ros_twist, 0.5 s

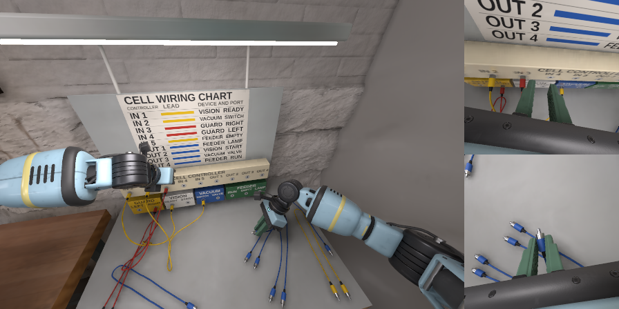R 421 -101 66, -18 46 -87, 98 11 -15, 13. L 506 233 254, 67 0 -75, 1 -100 1, 21. Base. Head 0 34. Camera 97 0 642, 83 0 -56, 0 -100 0

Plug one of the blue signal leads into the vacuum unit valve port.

right_twist: {linear: {x: 0.027, y: 0.112, z: 0.007}, angular: {x: 0.00, y: 0.12, z: -1.15}}
right_gripper: {position: 0.000}
left_twist: {linear: {x: 0.000, y: 0.000, z: 0.000}, angular: {x: 0.00, y: 0.00, z: 0.00}}
left_gripper: {position: 0.021}
cmd_vel: {linear: {x: 0.000, y: 0.000}, angular: {z: 0.000}}
head: {pan: 0.00, tilt: 0.00}
